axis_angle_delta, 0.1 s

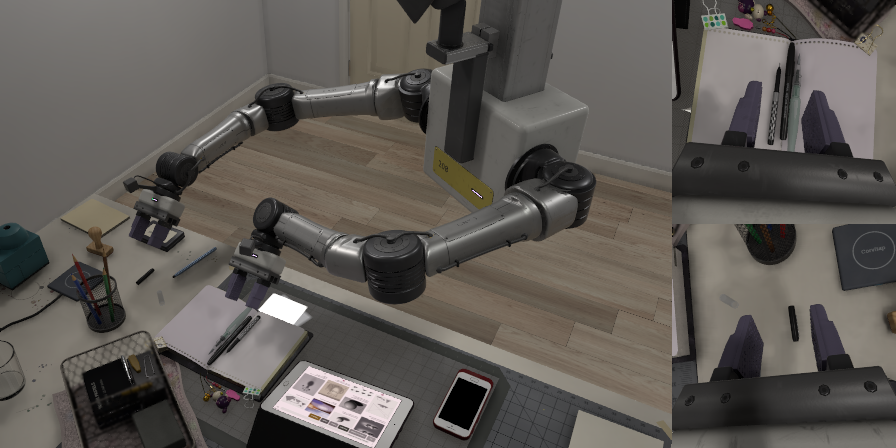R 733 -305 102, 66 40 -64, 52 -85 0, 47. L 616 -5 113, 66 40 -64, 52 -85 0, 40. Base. Camera 889 911 1037, -37 -69 -62, -88 48 -1

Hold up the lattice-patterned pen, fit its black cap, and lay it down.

right position: 0.5 0.2 -1.9; rotation: -0.74 0.35 -0.58 0.1; gripper: 2.6
left position: 0.8 1.1 -3.0; rotation: -0.29 0.85 -0.44 0.2; gripper: 2.4
base: 0.0 0.0 0.0
